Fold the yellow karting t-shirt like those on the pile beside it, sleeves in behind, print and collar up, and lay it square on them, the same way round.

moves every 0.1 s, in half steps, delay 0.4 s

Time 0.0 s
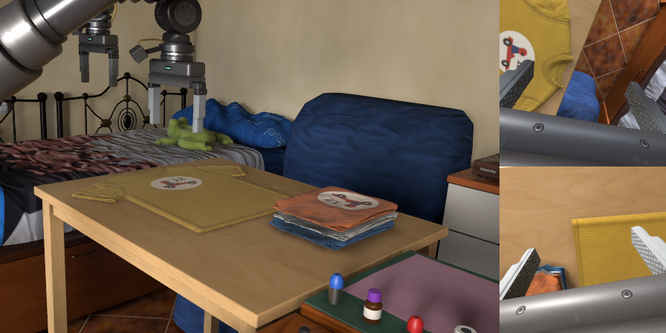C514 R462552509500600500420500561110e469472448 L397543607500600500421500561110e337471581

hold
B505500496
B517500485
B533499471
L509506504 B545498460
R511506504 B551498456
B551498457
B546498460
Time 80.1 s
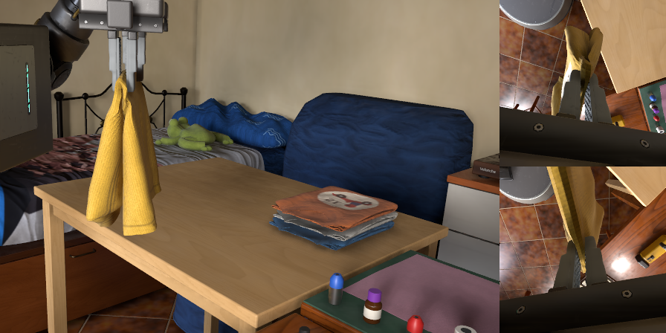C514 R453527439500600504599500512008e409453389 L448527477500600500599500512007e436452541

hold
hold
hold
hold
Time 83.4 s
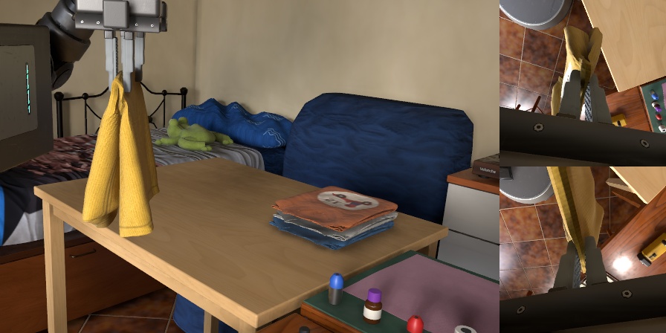C514 R452527438499600504599500511008e406453388 L448527476500600500599500510007e435452540

B500500481
B501500463
R499500494 B501500447
L488496494 B500500438
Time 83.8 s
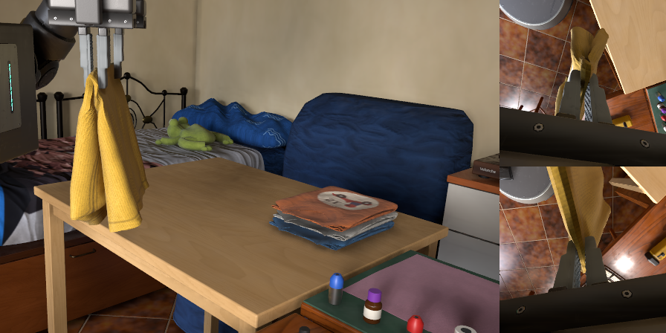C514 R442526439501600504599499510008e399453389 L439526477501600499600499510007e429452541

L491496496 B500500433
B500500434
B500500442
B500500452
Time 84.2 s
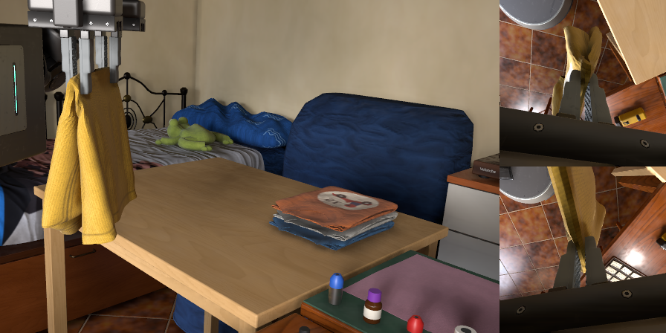C514 R435527425500600504600500496008e384453382 L437527463500600500600500495007e435452529

B500500466
R498498502 B500500484
R503500503 L503500505 B503500501
B509500515
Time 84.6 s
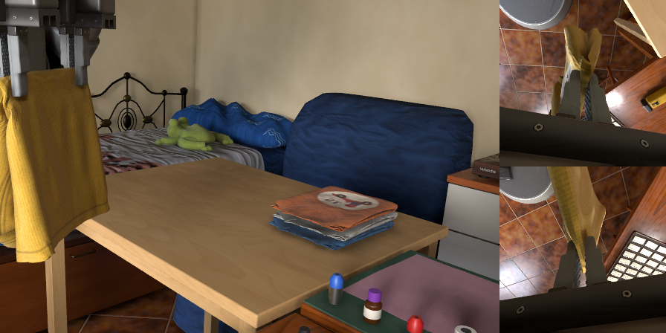C514 R422527410501600504598500478008e364453377 L431527447500600500598500478007e440452512

B517500526
R506502501 B524501536
R506502499 B531501546
R504500501 L502500502 B537502554
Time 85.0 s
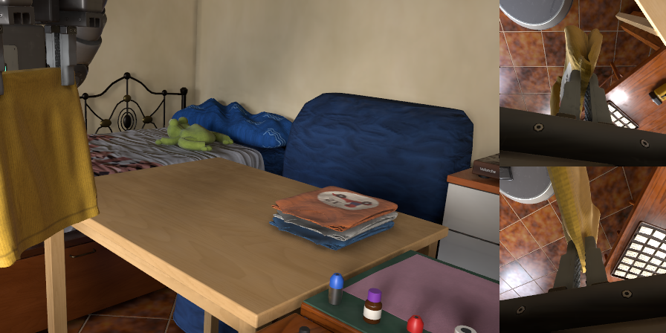C514 R422527409502600504597499477008e364453376 L431526446501600500597499477007e441452511

B543502562
B546503567
B550503573
B552504576
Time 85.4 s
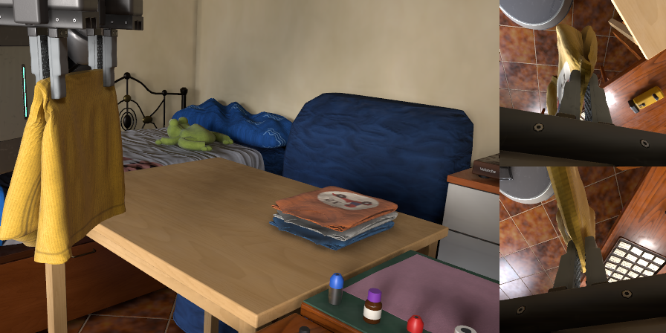C514 R444527414501600504600499490008e391453374 L448526452500600500599500490007e450452518

B554504579
R501500504 L501500504 B554504579
R499500504500498500500 L499500504500498500500 B554504578
B551504575
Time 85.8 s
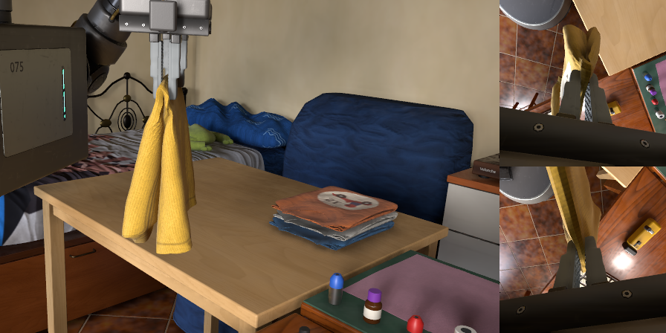C514 R479527430500600504599500512008e436453379 L474527467500600500599500511007e462452532

R498498502 B548504569
B543503562
B538503554
R495498497 B533502547
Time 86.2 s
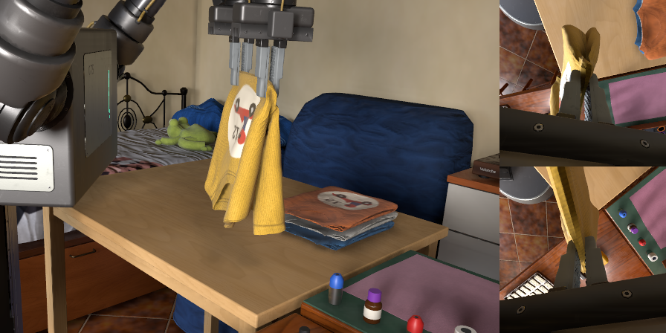C514 R512527455498600504594500535008e482453395 L499527490500600500594500535007e471452550

L498498498 B526502536
R497498497 L497498497 B519501527
B511501516
R494498493 B505501509
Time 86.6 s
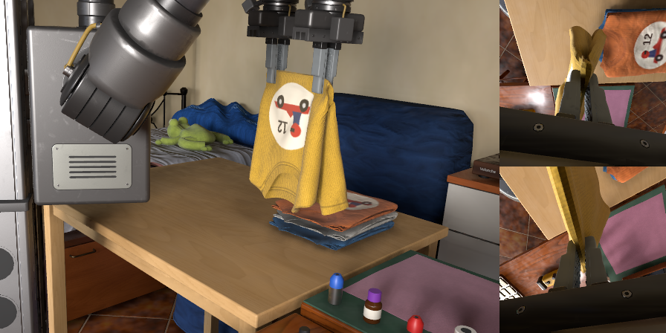C514 R532527478498600504586500551008e512453413 L513527510500600500586500551007e475452564

L497498495 B500501516
R498498498 L498498498 B499501533
B500501549
B500501555
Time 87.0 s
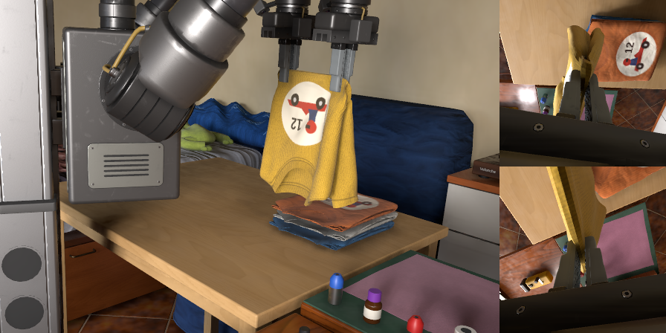C514 R538527485497600504583500556008e522453420 L517527517500600500583500555007e477452568

B500501551
B500501538
B500501518
hold
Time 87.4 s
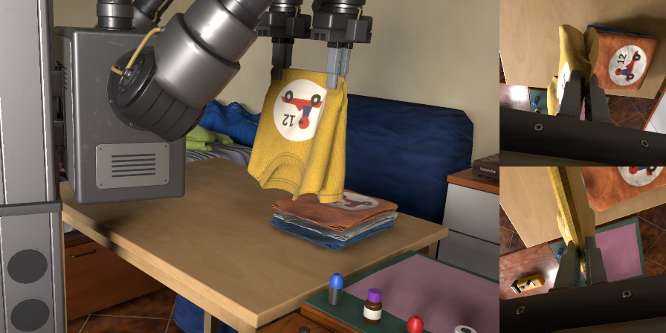C514 R537527499497600503576500565008e529453432 L513527528500600500576500565007e467452574

R501500496 L503500495
R502500498500500500500
hold
hold
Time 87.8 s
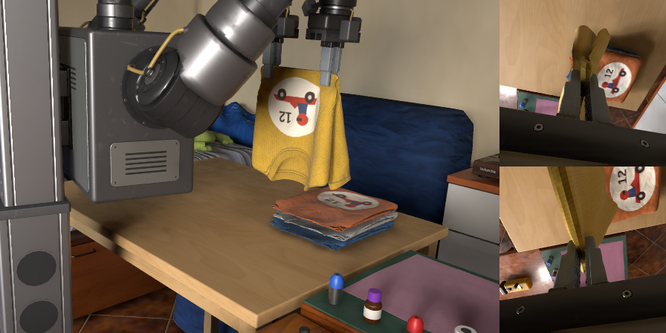C514 R536527507497600503571500571008e533453440 L509527534500600500571500570007e460452577

hold
hold
B500500500
hold
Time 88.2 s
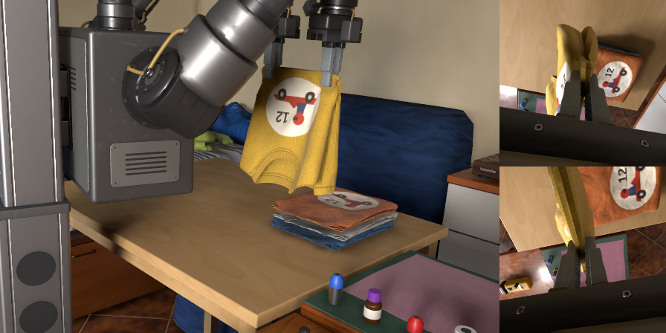C514 R536527506497600503571500570008e533453439 L510527533500600500571500570007e461452576

hold
hold
hold
hold
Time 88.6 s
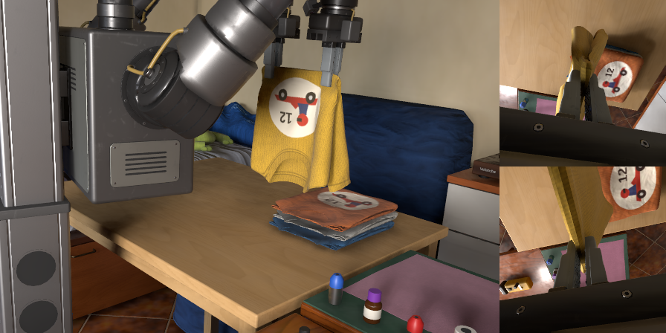C514 R536527506497600503571500570008e533453439 L510527533500600500571500570007e461452576

hold
hold
hold
hold
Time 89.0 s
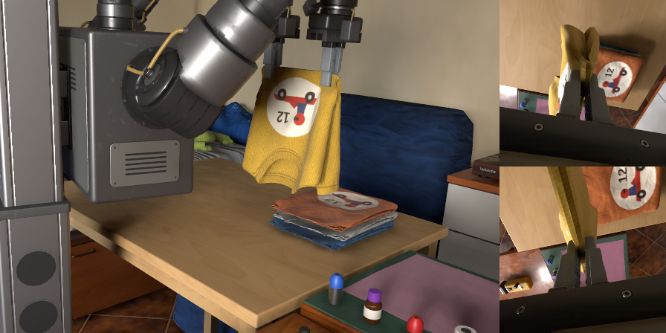C514 R536527506497600503571500570008e533453439 L510527533500600500571500570007e461452576

hold
hold
hold
hold
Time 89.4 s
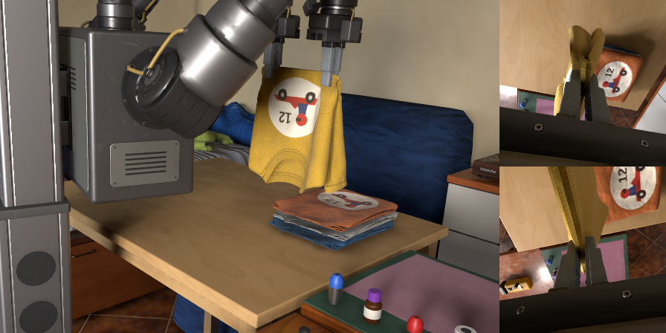C514 R536527506497600503571500570008e533453439 L510527533500600500571500570007e461452576

hold
hold
hold
hold
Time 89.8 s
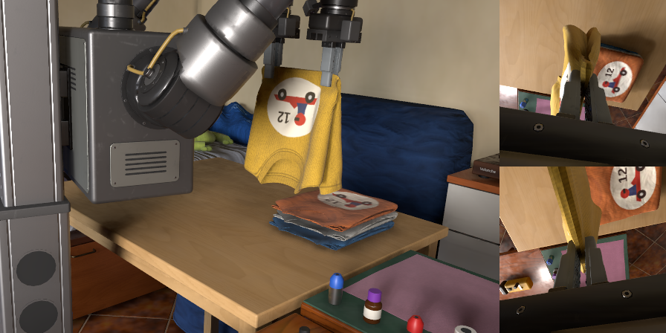C514 R536527506497600503571500570008e533453439 L510527533500600500571500570007e461452576

hold
hold
hold
hold
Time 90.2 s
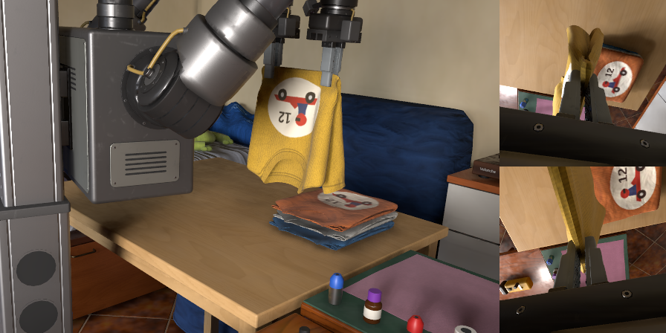C514 R536527506497600503571500570008e533453439 L510527533500600500571500570007e461452576

hold
hold
hold
hold
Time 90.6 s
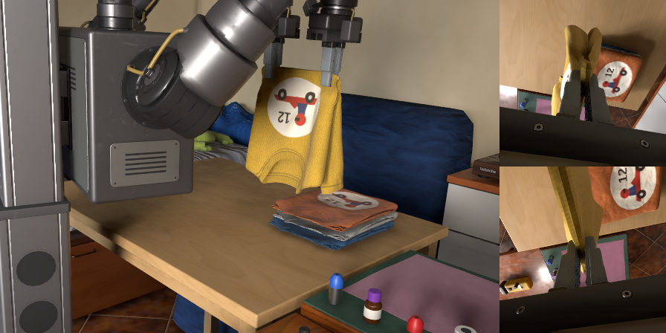C514 R536527506497600503571500570008e533453439 L510527533500600500571500570007e461452576

hold
hold
hold
hold
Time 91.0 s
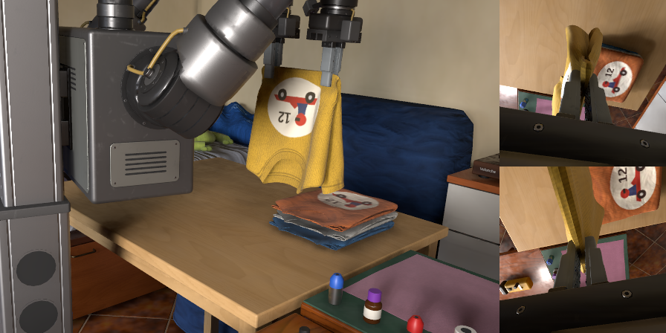C514 R536527506497600503571500570008e533453439 L510527533500600500571500570007e461452576

hold
hold
hold
hold
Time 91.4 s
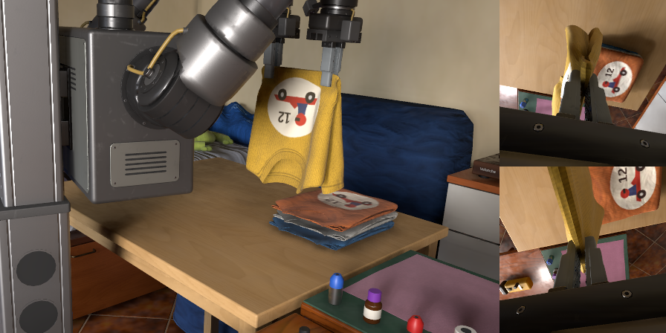C514 R536527506497600503571500570008e533453439 L510527533500600500571500570007e461452576

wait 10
R500502498 L500502498
R501506494 L501506494
R501510487 L499512488
R500516482 L500516482
R501522477 L501520477
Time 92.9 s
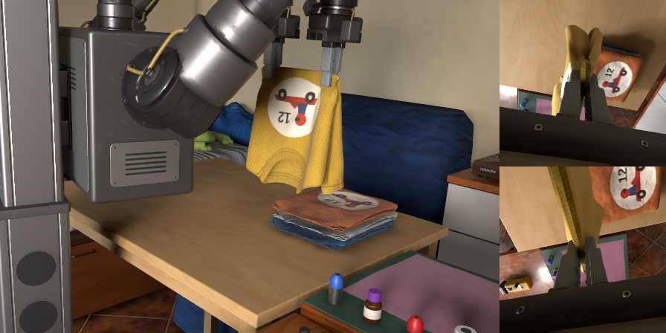C514 R536527506497600503571500570008e533453439 L510527533500600500571500570007e461452576

R502524473 L502524473
R504528470 L502528471
R501530467 L501532467
R501532467 L502532465
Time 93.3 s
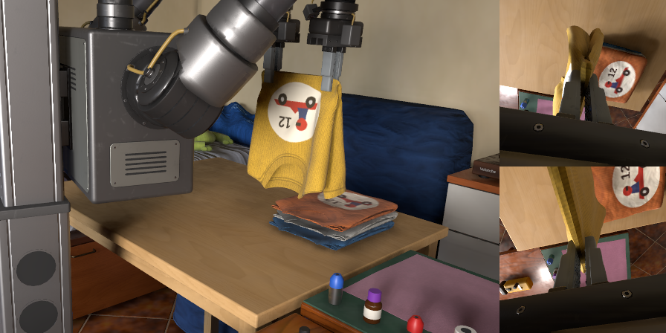C514 R536530503497600503571500570008e535455436 L510530530500600500571500570007e463454575

R503530467498498498500 L503532467500498500500
R503530469 L501530469
R502528471 L500528471
R501524475 L501522475
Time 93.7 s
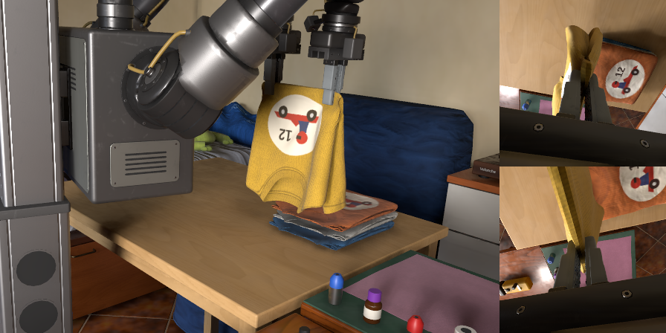C514 R537536496497600503571500570008e538458430 L510536523500600500571500570007e468457572

R499518480 L501518479
R501512485 L501512485
R500508492 L500508492
R504504501 L502506502
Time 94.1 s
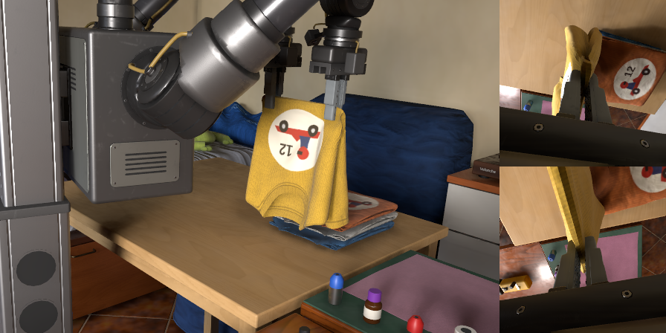C514 R537542490498600502571500571008e540462426 L511542517500600500571500570007e473460568

R508504508 L508506508
R516506515498500500500 L516506517498500502500
R519508520e504498526 L521508522
R524510525498500502500e505500532 L525512527498500502500
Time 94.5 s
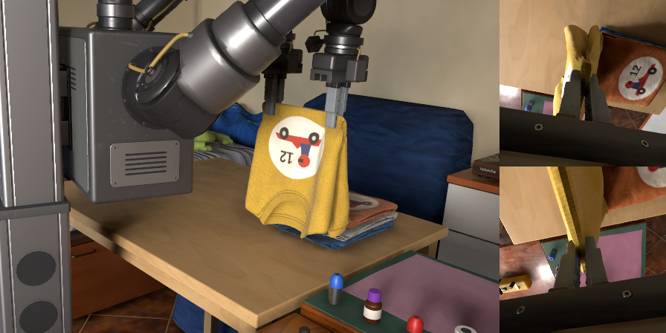C514 R538544488498600502571500571008e541463424 L511544515500600500571500570007e475462567

R527512529498500502500 L527512529
R529516530498500502500 L528514531497498503500
R532518532498500502500 L529516530e507510513
R532518532498500502500 L530518532
